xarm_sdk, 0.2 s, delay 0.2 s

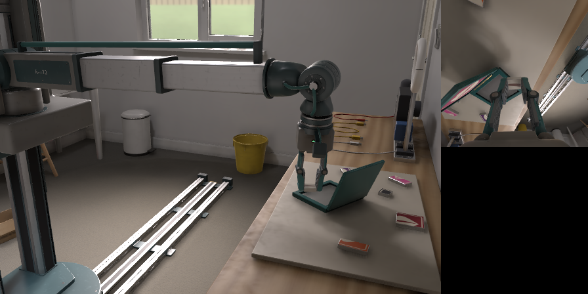R 955 -70 81, -3 10 -99, -95 -30 0, 25. Base. Camera 1078 -902 440, -35 88 -32, 93 37 0
arm.set_servo_cartesian([955.5, -70.3, 80.8, -179.9, 5.8, -72.5])
arm.set_gripper_position(225)
base.move(0.0, 0.0, 0.0)

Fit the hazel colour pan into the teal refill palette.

arm.set_servo_cartesian([992.9, 21.4, 50.3, -179.9, 6.2, -36.2])
arm.set_gripper_position(181)
base.move(0.0, 0.2, 0.0)
